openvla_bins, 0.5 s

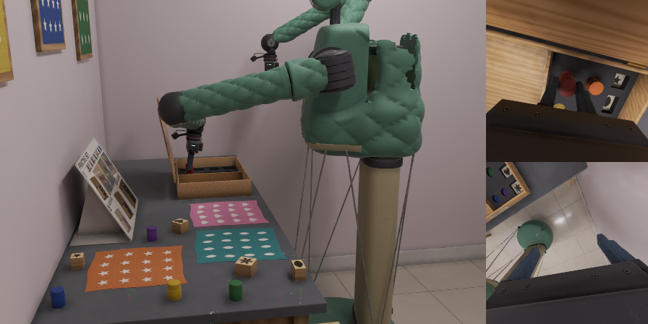R 135 -382 2497, 1 97 24, 9 -24 97, 110. L -239 19 2223, -16 96 22, -16 -24 96, 32. Base. Camera 635, -1 -97 -24

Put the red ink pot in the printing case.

128 128 128 128 128 128 255 129 137 131 128 128 128 55 128 128 128
